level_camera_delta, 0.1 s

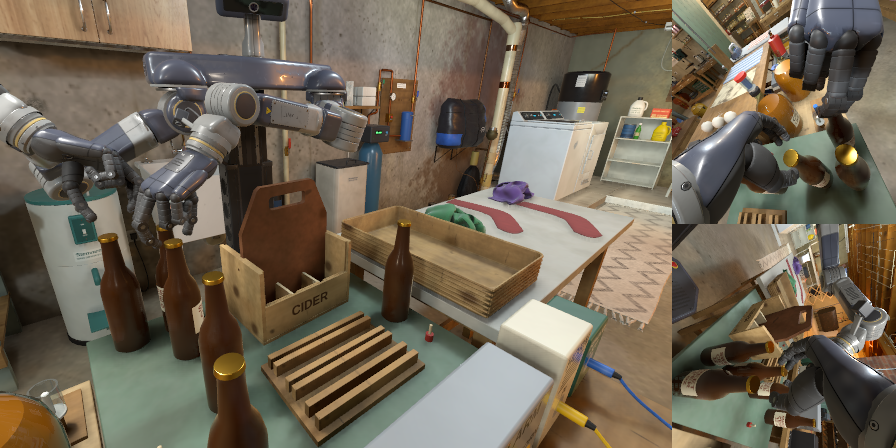R -371 188 526, 37 87 -33, 77 -9 63, 43, tips 15 18 125, 24 76 126, 7 76 125, -10 40 66, -22 39 60. L -266 219 504, -11 99 2, 53 4 85, 44, tips 15 -17 124, 24 -76 125, 6 -76 125, -10 -40 66, -21 -39 59. Base. Camera 463, 1 36 93, 100 -3 0

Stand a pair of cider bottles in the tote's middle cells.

R489516497492492500501t500500500i500500500m500500500r500500500l500500500 L501500500500500500501t500500500m500500500r500500500l500500499 B500500500
